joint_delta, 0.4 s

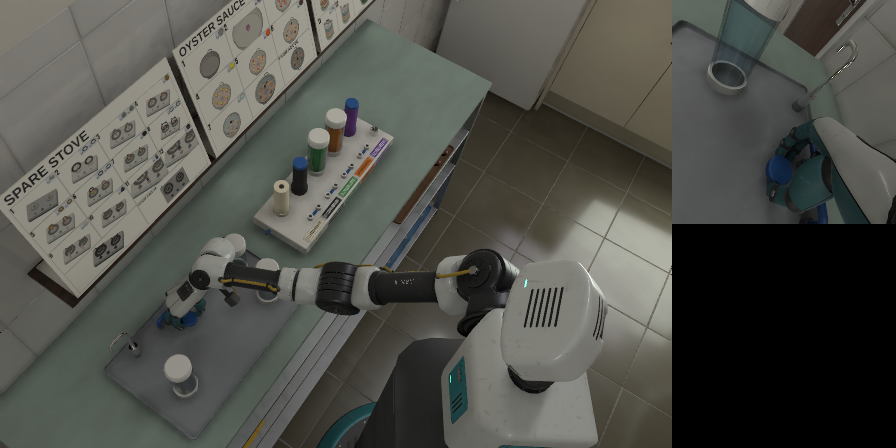R joints 45 12 38 39 -60 -57, 616 -281 24, 0 0 -100, 80 60 0, 33, tips 15 22 125, 24 71 126, 7 71 126, -10 40 66, -21 39 60. Torso joints 452. Base. Camera 342 289 1485, -5 -51 -86, -100 -3 8

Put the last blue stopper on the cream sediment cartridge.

R489504531498483513484t500510498i500497499m500497499r500500497l500501497 B500500500
